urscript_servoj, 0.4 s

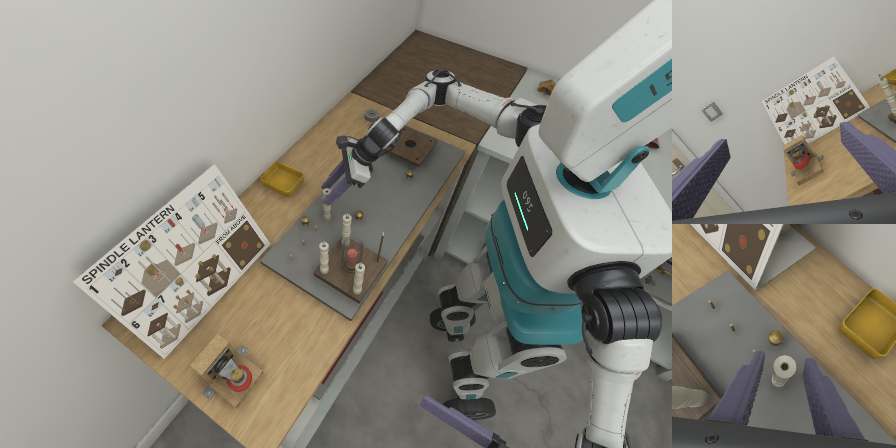R joints 72 54 -72 111 -124 76 52, 565 -229 140, 54 6 -84, 10 -99 0, 46. L joints -10 35 58 116 108 -75 114, 418 418 315, 83 -55 -7, -53 -75 -40, 128. Torso joints 395. Base. Camera 553 500 1012, -1 -58 -82, -100 0 2
servoj([1.2623, 0.9349, -1.2631, 1.9460, -2.1624, 1.3184, 0.9017]) # right
rq_move(164) # right
servoj([-0.1789, 0.6061, 1.0076, 2.0229, 1.8856, -1.3153, 1.9884]) # left
rq_move(0) # left
set_torso([0.395])
set_base([0.000, 0.000, 0.0000])

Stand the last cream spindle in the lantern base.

servoj([1.2570, 0.9348, -1.2654, 1.9443, -2.1681, 1.3128, 0.9026]) # right
rq_move(238) # right
set_base([0.000, 0.000, -0.0004])
